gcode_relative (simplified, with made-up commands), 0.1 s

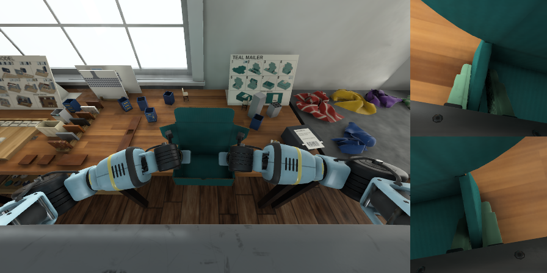R 482 -109 825, 51 -1 -86, -1 -100 0, 9. L 490 110 829, 53 -1 -85, 0 -100 1, 21. Base. Head 0 50. Camera 164 0 1360, 64 0 -77, 0 -100 0

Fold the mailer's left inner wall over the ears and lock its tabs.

T1 G91 G1 X0.0 Y0.0 Z0.0 A0.0 B0.0 C0.0 S0.4
T2 G91 G1 X0.0 Y1.7 Z0.2 A0.0 B0.0 C0.0 S1.1
